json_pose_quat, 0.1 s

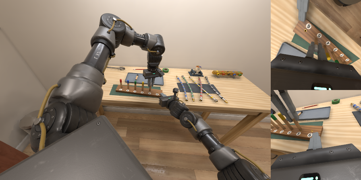R 593 353 33, 45 83 -33, 88 -47 0, 0. L 566 444 83, 0 0 -100, -92 40 0, 13. Camera 103 64 535, 49 58 -65, 76 -64 0
{"right": {"position": [0.593, 0.353, 0.033], "rotation": [0.299, -0.700, -0.417, -0.497], "gripper": 0.000}, "left": {"position": [0.566, 0.444, 0.083], "rotation": [0.000, -0.549, 0.836, 0.000], "gripper": 0.013}}

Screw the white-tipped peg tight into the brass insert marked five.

{"right": {"position": [0.594, 0.353, 0.026], "rotation": [0.294, -0.705, -0.419, -0.491]}, "left": {"position": [0.567, 0.444, 0.080], "gripper": 0.008}}
